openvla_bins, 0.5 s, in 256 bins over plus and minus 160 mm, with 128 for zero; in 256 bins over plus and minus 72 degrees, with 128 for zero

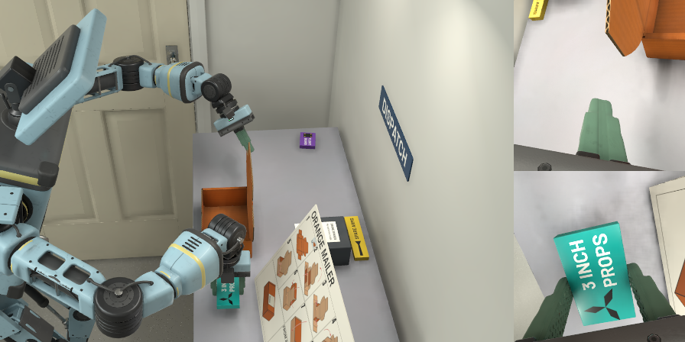R -73 301 1630, -1 76 65, 100 -2 4, 57. L -22 -68 1942, 47 86 18, -87 42 27, 0. Base. Camera 2200, 0 -76 -65

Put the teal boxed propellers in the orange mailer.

121 46 168 128 129 126 124 128 128 128 128 128 128 1 128 128 128
